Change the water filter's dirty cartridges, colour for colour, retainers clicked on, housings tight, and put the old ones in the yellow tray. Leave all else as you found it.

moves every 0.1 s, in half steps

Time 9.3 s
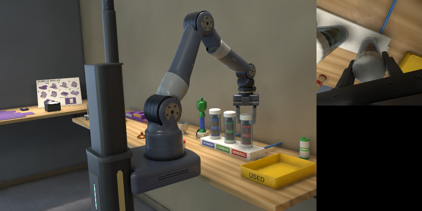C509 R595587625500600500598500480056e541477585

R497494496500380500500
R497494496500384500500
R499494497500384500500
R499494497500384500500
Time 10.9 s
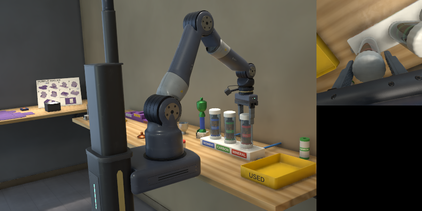C509 R594586625500600500467500594066e541477585

R499502497500594500500
R498500499500614500500
R498500499502618501500
R499500497502620501500
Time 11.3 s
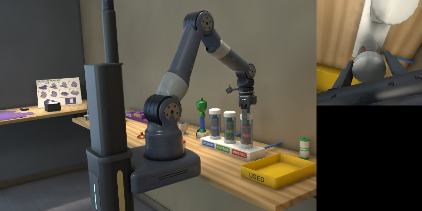C509 R594587625500600500549500587066e541477585

R499498497500620500500
R498498499499618502500
R498498499499618502500
R501500498500618500500
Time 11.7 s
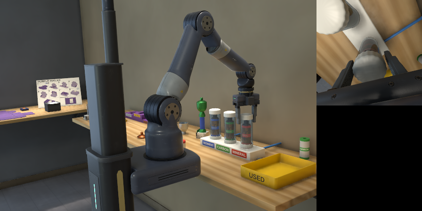C509 R594586625500600500599500517066e541477585

R501500498500620500500
R499498497500618500500
R498498499500618500500
R498498499502618501500
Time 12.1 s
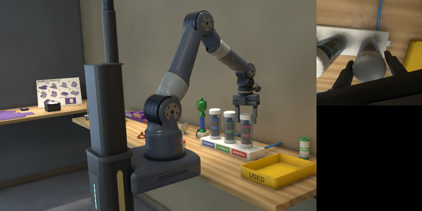C509 R594586625500600500582500442066e541477585

R498500499502618501500
R499500497500620500500
R499498497500620500500
R499498497502618501500
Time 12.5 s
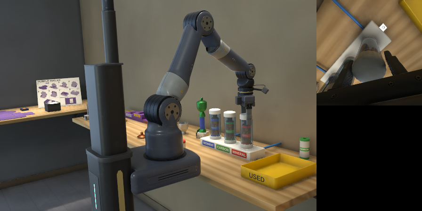C509 R594586625500600500495500400066e541477585

R498498499502618501500
R500498500500618500500
R500498500500618500500
R499500497502618501500
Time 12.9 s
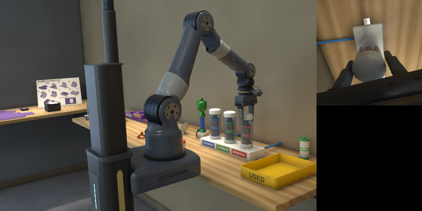C509 R594586625500600500427500432066e541477585

R499500497502620501500
R499498497499620502500
R498498499499618502500
R500500500500620500500
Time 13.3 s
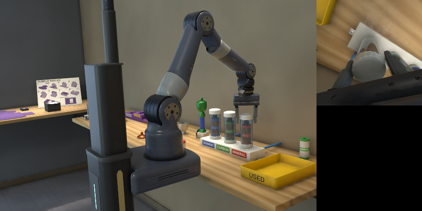C509 R594587625500600500403500526066e541477585

R498500499500612500460
R499498497500570500460
R499498497500524500460
R498498499500502500460
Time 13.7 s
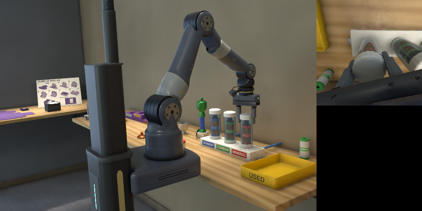C509 R595587625500600500422500563057e541477585

R498498499500490500490
R498498499500450500490
R498498499500406500490
R498496499501386498500
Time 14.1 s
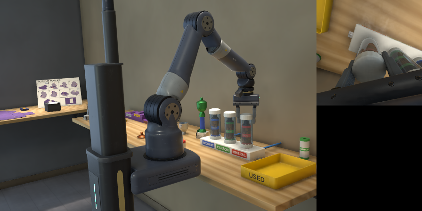C509 R595587625500600500402500520056e541477585

R498496499501384498500
R498496499501382498500
R498496499501382498500
R498496499501380498500
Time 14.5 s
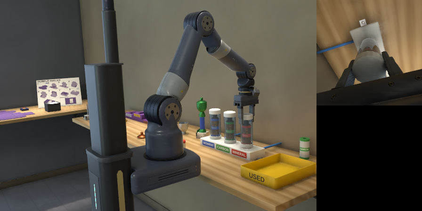C509 R595586625500600500422499437056e541477585

R498496499501382498500
R498496499501380498500
R498496499501382498500
R498496499503380499500
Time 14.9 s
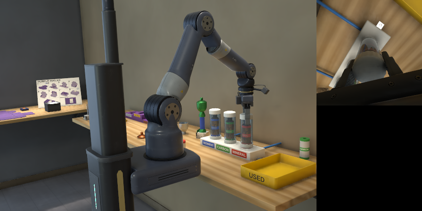C509 R595586625500600499500499400056e541477585

R498496499503380499500
R498496499503382499500
R498494499503380499500
R498494499503380499500
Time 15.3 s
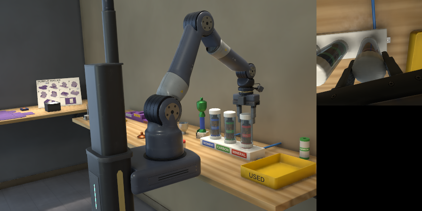C509 R595586625500600499578500437056e541477585

R498494499502380501500
R498494499502380501500
R498494499502382501500
R498494499502382501500
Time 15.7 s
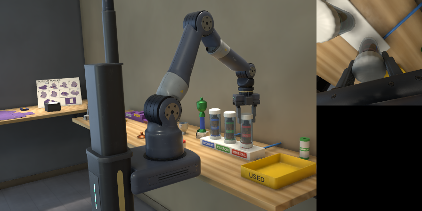C509 R595586625500600499598500521056e541477585

R498494499502382501500
R498494499502380501500
R498494499500380500500
R498494499500382500500
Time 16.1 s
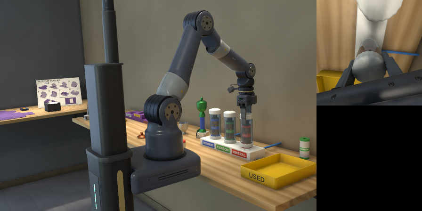C509 R595586625500600500545500590056e540477585

R498492499500382500500
R498492499500382500500
R498492499500388500500
R498492499500430500500
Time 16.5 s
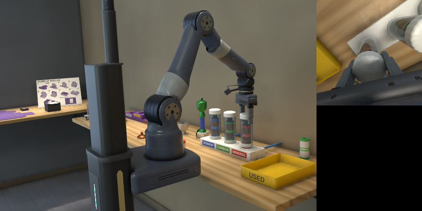C509 R595586625500600500465500594056e540477585

hold
hold
hold
R498496499500500500511
R498498499500508500500
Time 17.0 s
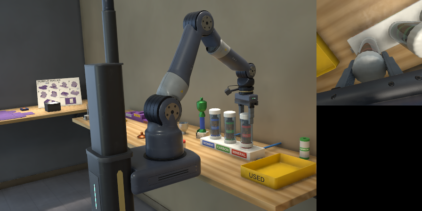C509 R595586625500600500461500592058e540477585

R499500497500550500500
R499502497500594500500
R499500497500616500500
R497500496502618501500
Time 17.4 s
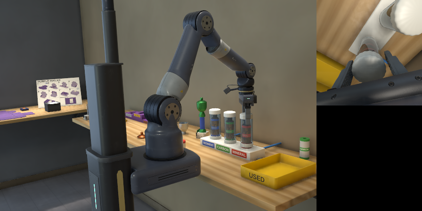C509 R595586625500600500518500598067e540477585

R497500496502620501500
R499498497499620502500
R500498500499620502500
R500500500500618500500
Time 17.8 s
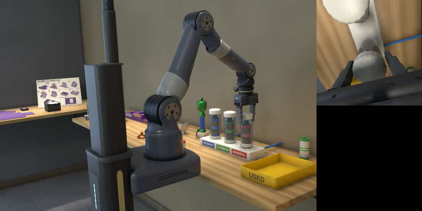C509 R594586625500600500588500547067e541477585

R499500497500618500500
R499498497500618500500
R499498497502620501500
R498498499502618501500
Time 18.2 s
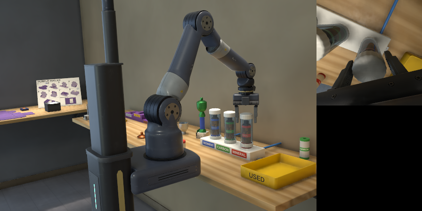C509 R594586625500600500592500461067e540477585

R498498499500618500500
R500498500500618500500
R501500498502618501500
R499500497502620501500
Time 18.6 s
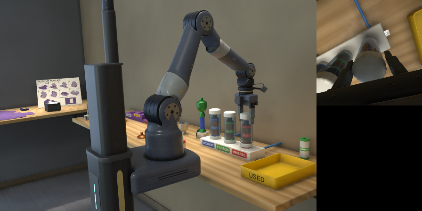C509 R595586625500600500528500404067e540477585

R499498497499620502500
R498498499499618502500
R498500499500620500500
R499500497500618500500
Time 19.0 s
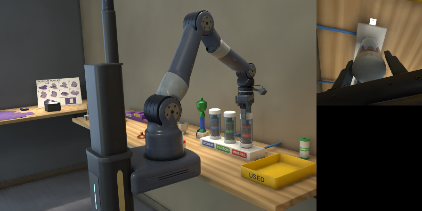C509 R594586625500600500451500413067e541477585

R499498497502618501500
R500498500502618501500
R498498499500620500500
R499498497500618500500
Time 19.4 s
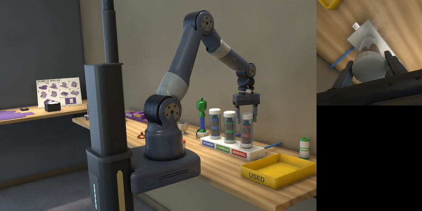C509 R594586625500600500400500494067e541477585

R499498497500618500500
R501500498500612500460
R500500500500568500460
R498498499500524500460
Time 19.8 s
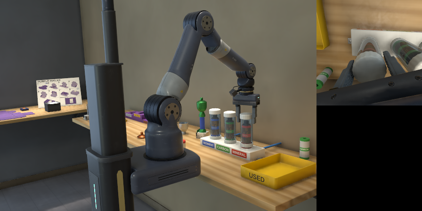C509 R595586625500600500422500563058e541477585

R498498499500504500460
R499498497500492500490
R499498497500450500490
R499498497500404500490
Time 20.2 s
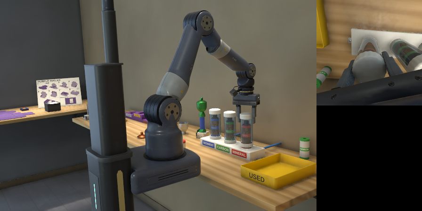C509 R594586625500600500419500558056e541477585

R498496499500384500500
R498496499501382498500
R498496499501380498500
R498496499501382498500
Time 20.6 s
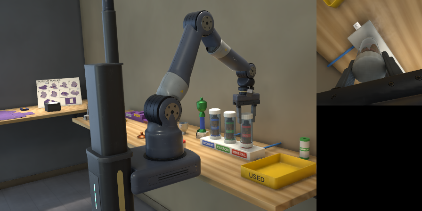C509 R595586625500600500403500477056e541477585

R498496499501382498500
R498496499501382498500
R498496499501382498500
R498496499501382498500
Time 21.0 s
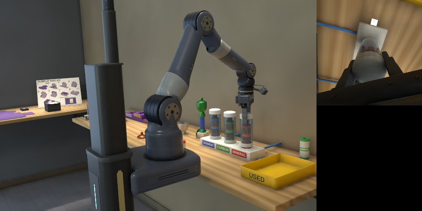C509 R595586625499600499468499405056e541477585

R498496499501382498500
R498496499503382499500
R498496499503382499500
R498494499503382499500
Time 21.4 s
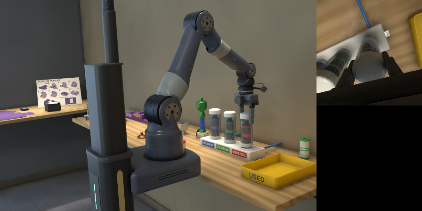C509 R595586625500600499553499415056e541477585

R498494499503382499500
R498494499503382499500
R499494497502382501500
R499494497502382501500
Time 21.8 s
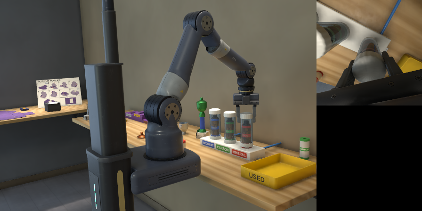C509 R595586625500600500599500487056e540477585

R497494496500380500500
R499494497500380500500
R499494497500382500500
R499494497500380500500
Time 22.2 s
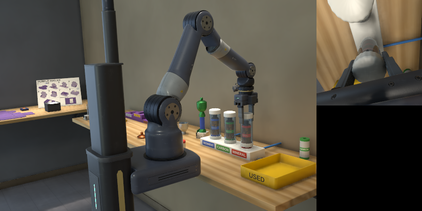C509 R595586625500600500572500569056e540477585

R499494497500380500500
R499492497500382500500
R499492497500382500500
R499492497500390500500
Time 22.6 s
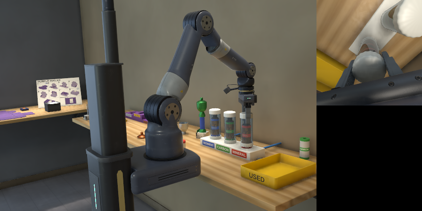C509 R594585625500600500491500600056e540477585

R499492497500430500500
R499492497500474500500
hold
hold
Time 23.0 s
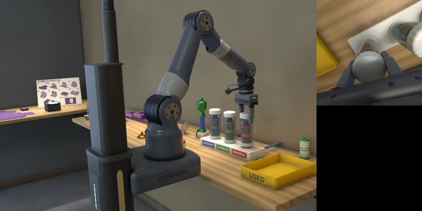C509 R594585625500600500461500592056e540477585

R499496497500502500511
R499498497500510500500
R496502498500550500500
R498502499500592500500
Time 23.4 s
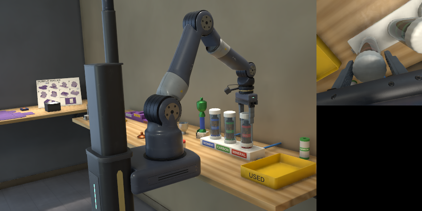C509 R595585625500600500468500595067e540477585

R498500499500614500500
R499500497500616500500
R499500497502616501500
R498500499502616501500
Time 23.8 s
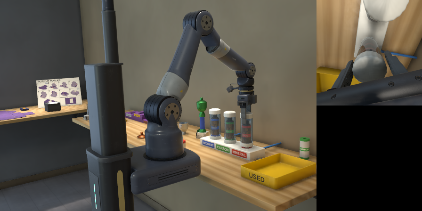C509 R594585625500600500548500588067e540477585

R498498499500618500500
R498498499499616502500
R501498498499618502500
R501500498500610500460
